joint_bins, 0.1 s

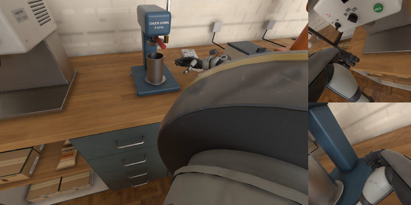R joints -1 46 67 72 105 -72 7, 412 -672 82, 66 66 -35, 72 -69 4, 81, tips 13 -17 99, 18 96 100, 3 97 101, -11 97 98, -24 96 79. L joints 132 22 -81 100 78 -96 77, 597 -14 309, 0 0 -100, -100 0 0, 81, tips 13 10 103, 18 -89 104, 3 -90 105, -11 -90 102, -24 -88 86. Torso joints 199. Camera 201 -71 402, 38 -63 -68, -85 -52 0

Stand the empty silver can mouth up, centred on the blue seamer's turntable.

done
